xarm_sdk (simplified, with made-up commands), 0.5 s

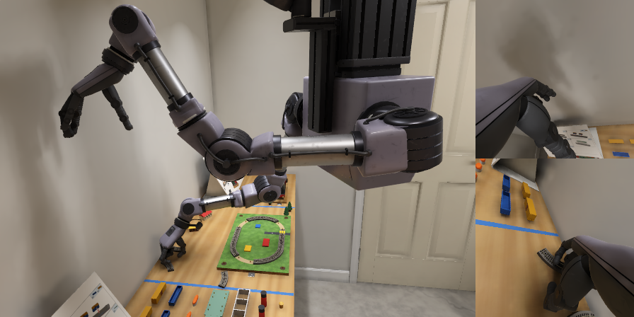R 517 -382 868, 0 0 -100, 91 41 0, 20, tips 15 22 108, 23 71 110, 5 43 74, -11 40 66, -27 38 59. L 623 -33 1485, 0 0 -100, -100 0 0, 96, tips 15 12 123, 26 -105 124, 5 -106 125, -16 -106 122, -40 -102 103. Base. Camera 481 676 1606, -22 -93 -30, -97 24 -5
right.set_servo_cartesian([516.8, -382.3, 868.2, 179.9, 0.1, 114.0])
right.set_gripper_position(175)
right.move_thumb(15.3, 22.2, 108.5)
right.move_index(23.1, 70.8, 110.2)
right.move_middle(5.0, 43.3, 74.2)
right.move_ring(-11.3, 40.3, 65.5)
right.move_little(-27.0, 37.6, 59.2)
left.set_servo_cartesian([623.3, -32.8, 1484.6, -179.9, 0.0, -90.0])
left.set_gripper_position(850)
left.move_thumb(15.0, 12.0, 123.1)
left.move_index(25.9, -105.4, 124.4)
left.move_middle(5.0, -106.2, 125.3)
left.move_ring(-16.1, -106.3, 121.7)
left.move_little(-39.7, -102.0, 103.2)
base.move(0.0, 0.0, 0.0)

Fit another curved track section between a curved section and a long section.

right.set_servo_cartesian([535.9, -363.0, 886.8, 179.7, 0.1, 108.2])
right.set_gripper_position(177)
right.move_thumb(15.3, 22.0, 108.5)
right.move_index(23.1, 71.0, 110.4)
right.move_middle(5.0, 43.3, 74.3)
right.move_ring(-11.5, 40.2, 65.4)
right.move_little(-27.3, 37.3, 59.1)
left.set_servo_cartesian([623.1, -32.7, 1484.5, -179.9, 0.0, -90.0])
